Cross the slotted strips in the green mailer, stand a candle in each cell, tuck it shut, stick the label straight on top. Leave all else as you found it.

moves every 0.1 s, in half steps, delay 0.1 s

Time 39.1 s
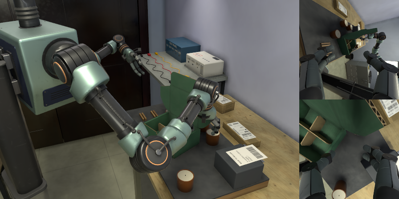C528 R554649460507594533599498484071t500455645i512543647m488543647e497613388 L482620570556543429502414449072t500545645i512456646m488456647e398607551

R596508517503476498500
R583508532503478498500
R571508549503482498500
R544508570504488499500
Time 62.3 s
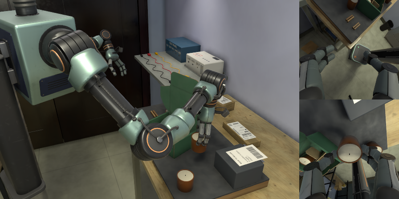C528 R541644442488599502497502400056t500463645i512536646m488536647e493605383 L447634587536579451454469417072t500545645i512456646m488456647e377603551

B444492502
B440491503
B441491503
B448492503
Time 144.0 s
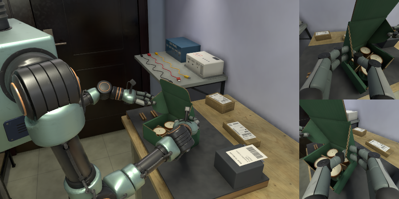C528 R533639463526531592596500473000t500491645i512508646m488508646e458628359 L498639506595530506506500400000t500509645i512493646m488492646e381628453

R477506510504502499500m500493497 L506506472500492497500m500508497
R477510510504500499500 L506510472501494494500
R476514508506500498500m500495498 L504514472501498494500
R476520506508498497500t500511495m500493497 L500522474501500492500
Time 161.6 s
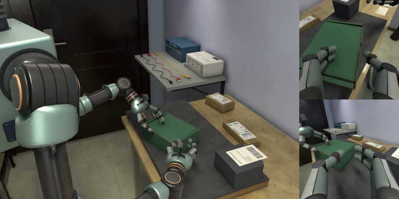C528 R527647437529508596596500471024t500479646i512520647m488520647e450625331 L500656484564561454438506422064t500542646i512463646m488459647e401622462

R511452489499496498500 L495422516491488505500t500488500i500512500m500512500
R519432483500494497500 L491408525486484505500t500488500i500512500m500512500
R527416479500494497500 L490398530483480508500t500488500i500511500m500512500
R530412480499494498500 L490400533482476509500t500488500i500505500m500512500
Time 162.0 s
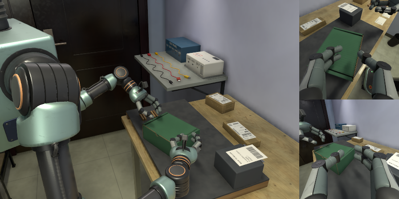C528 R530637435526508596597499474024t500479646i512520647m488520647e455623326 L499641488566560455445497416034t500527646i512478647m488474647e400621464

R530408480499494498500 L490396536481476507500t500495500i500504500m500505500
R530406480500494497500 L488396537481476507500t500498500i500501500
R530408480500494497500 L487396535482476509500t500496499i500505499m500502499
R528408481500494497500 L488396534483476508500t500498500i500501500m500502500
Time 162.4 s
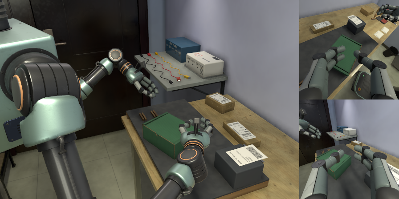C528 R537616430521508597598497479024t500479646i512520647m488520647e473613313 L497617497570559459463481409020t500519646i512483646m488481647e401618475

R528408478502494499500 L488398534482476506500t500496499i500502499m500504499
R528408478502494499500 L488398534481476507500t500500501i500499500m500501500
R530408480500494497500 L488398534482476509500
R528406481500494497500 L488396537482476509500i500499501
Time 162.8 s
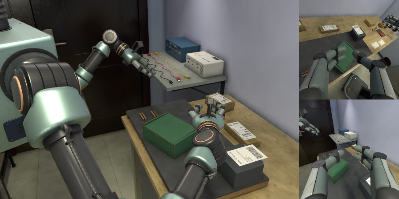C528 R544597426516508598599496484024t500479646i512520647m488520647e489595303 L495596504573558464480468407016t500517646i512484646m488484646e403611486

R525410480500494497500 L487400535482476506500
R525414480500494497500 L487406533482478506500t500500499
R518434484500494497500 L488428524486484505500
R510454487 L492450516491488505500
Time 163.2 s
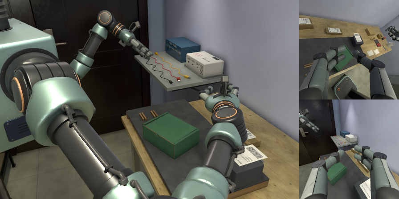C528 R549583423513509599599494488024t500479646i512520647m488520647e498578298 L494579510576558469495458410017t500517646i512484647m488484646e405604493

R502478493 L496476508
hold
hold
hold
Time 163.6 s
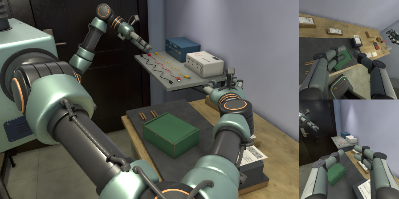C528 R551579423512508599599494489024t500479646i512520647m488520647e501571297 L494575511576558470499455411017t500517645i512484647m488484646e407600497

R495498496
B500499500
B498493504
B496482511
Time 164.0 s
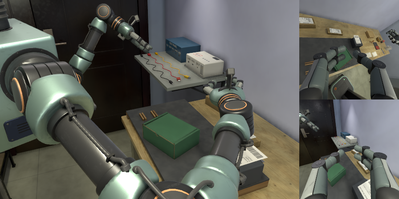C528 R550579423512508599599494489024t500479646i512520647m488520647e501571297 L494575511576558470499455411017t500517645i512484647m488484646e407600497

B492468519
B490455526
B488446531
B487439536
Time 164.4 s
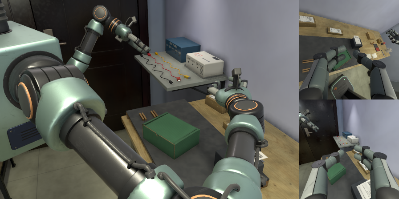C528 R554579420506508599600494495024t500479646i512520647m488520647e510571292 L492575505578557474504455411017t500517645i512484647m488484646e407600487

B485434539
B486436538
B487437537
B488443534
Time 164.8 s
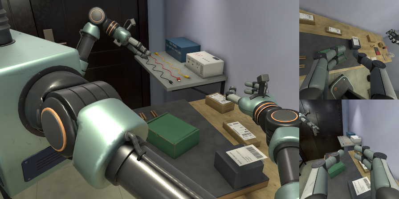C528 R563579411495508600600494505024t500479646i512520647m488520647e532571281 L493575489580558483513455411017t500517645i512484647m488484646e409600464

B490454528
B492465522
B494476515
hold
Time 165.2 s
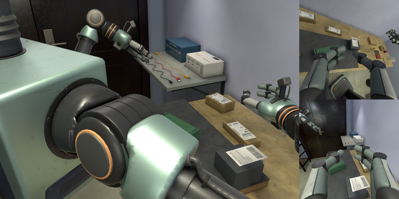C528 R571579407488508599599494513024t500479646i512520647m488520647e550571275 L494575480581558489520456413017t500517645i512484647m488484646e412600447

hold
hold
hold
hold
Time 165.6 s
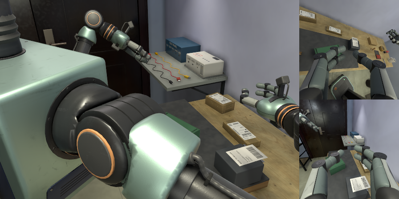C528 R569579408487508599599494513024t500479646i512520647m488520647e552571274 L492575481581558489520455413017t500517645i512484647m488484646e412600445

hold
hold
hold
hold
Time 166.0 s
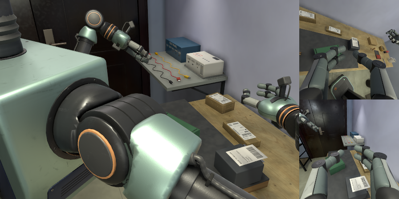C528 R570579407487508599599494513024t500479646i512520647m488520647e552571274 L494575479581558489520455413017t500517645i512484647m488484646e412600444

hold
hold
R496500495 L497500500
R498506494e500510500 L498506497e503508500
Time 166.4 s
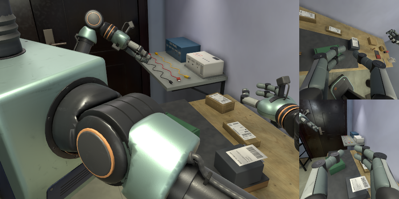C528 R570579408487508599599494513024t500479646i512520647m488520647e552571274 L493575480581558489520455413017t500517645i512484647m488484646e412600444

R498516494e500520500 L498516497e503518500
R496524495e500532500 L498526497e503528500
R496532498e500538500 L497534500e503534500
R496542498e498550501 L497544500e502544499
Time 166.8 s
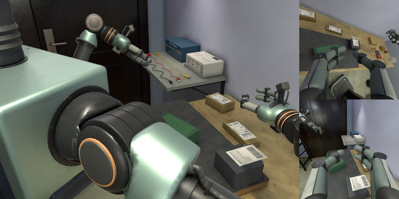C528 R570584407487508599599494513024t500479646i512520647m488520647e552577274 L493580480581558489520455413017t500517645i512484647m488484646e413606444

R496550498e497558502 L496550501e499548498
R496554495e494562502 L497554500e498550497
R496550495e496556501 L496552498e498548497
R496540495e498546501 L496542498e502542499
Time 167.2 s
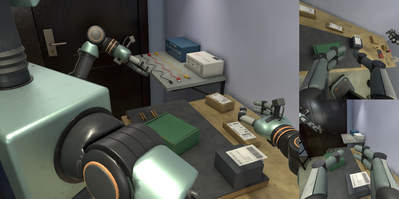C528 R570594408487508599599494513024t500479646i512520647m488520647e552586274 L493590480581558489520455413017t500517645i512484647m488484646e412613444

R496536495e500542500 L496538498e503540500
R496536495e500540500 L497536500e504538502
R495540496e500544500 L497540500e503540500
R496538498e500544500 L497538500e503540500
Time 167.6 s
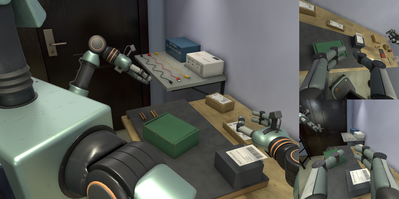C528 R570603407487508599599494513024t500479646i512520647m488520647e551594274 L493599480581558489520455413017t500517645i512484647m488484646e412622444

R498540497e500548500 L496542498e502544499
R498540497e500544500 L496542498e503544500
R496544495e500546500 L497544500e503546500
R495544496e500548500 L497544500e503544500
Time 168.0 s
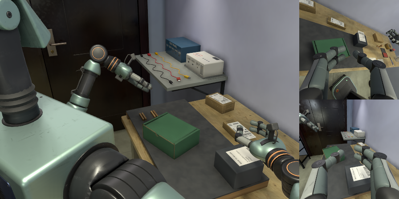C528 R570611407487508599599494513024t500479646i512520647m488520647e551604274 L493608480581558489520455413017t500517645i512484647m488484646e412631444

R496546495e498550501 L497546500e502546499
R498538497e500544500 L496542498e502542499
R498538497e500542500 L496538498e503542500
R495540496e500546500 L497542500e503544500
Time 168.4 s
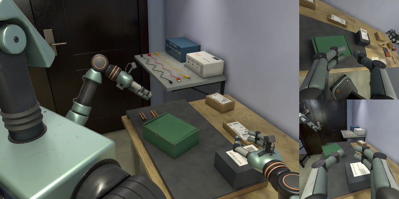C528 R570621407487508599599494513024t500479646i512520647m488520647e551613274 L493617480581558489520455413017t500517645i512484647m488484646e412640444

R495542496e500546500 L497542500e503544500
R498544497e498548501 L497544500e502544499
R498540497e500544500 L497540500e503542500
R498542497e500546500 L497544500e502544499
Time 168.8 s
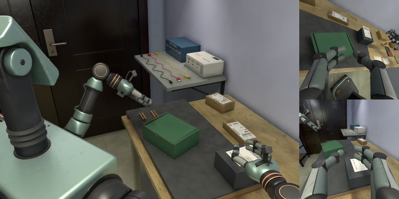C528 R570631407487508599599494513024t500479646i512520647m488520647e551624274 L493627480581558489520455413017t500517645i512484647m488484646e412651444

R496542495e500546500 L496544498e503544500
R498540497e500546500 L496542498e502544499
R498540497e500542500 L497540500e503542500
R498532497e503534500 L499534498e505538504
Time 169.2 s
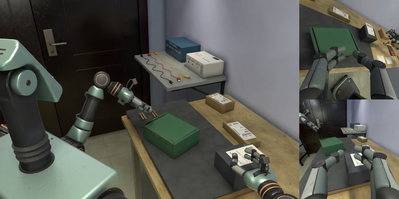C528 R570639407487508599599494513024t500479646i512520647m488520647e552631274 L493635480581558489520455413017t500517645i512484647m488484646e412658444

R495524496e506522498 L499524498e506532505
R495514496e504516499 L497514500e505520504
L497506500
hold
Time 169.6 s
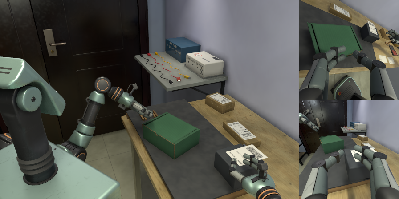C528 R570644408487508599599494513024t500479646i512520647m488520647e552636274 L493640480581558489520455413017t500517645i512484647m488484646e413665444

R496500495 L496500498
hold
hold
R506498498502498493500
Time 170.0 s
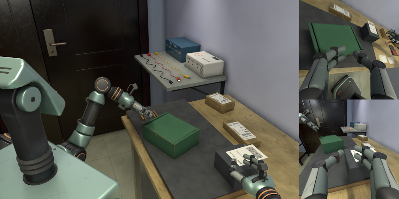C528 R570644407487508599599494513024t500479646i512520647m488520647e552636274 L493640480581558489520455413017t500517645i512484647m488484646e413665444

R516500498502496486500
R530502497505492474500
R544504494505488464500
R551506494507486457500
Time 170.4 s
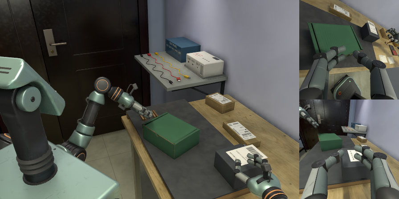C528 R575644407484507598597481517024t500479646i512520647m488520647e551642276 L493640480581558489520455413017t500517645i512484647m488484646e413665444

R555506490507484454500
R556504487509484453500
R556502484509484450500
R556502484509482450500
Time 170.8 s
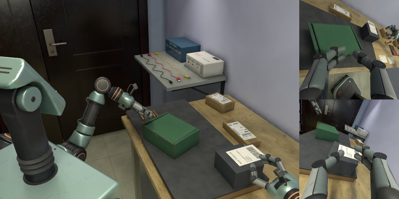C528 R586646406476508597583450525024t500479646i512520647m488520647e551652286 L493640480581558489520455413017t500517645i512484647m488484646e413665444

R553504487509482450500
R549506492509482450500
R544510499511482449500
R540512509510480447500
